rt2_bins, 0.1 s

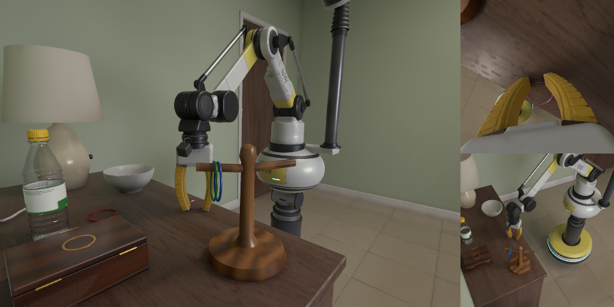R 691 125 5, 1 1 -100, 71 -70 0, 32. Camera 1051 585 253, -72 -68 -18, -69 73 1

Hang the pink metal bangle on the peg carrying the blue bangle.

0 128 128 128 128 128 128 184
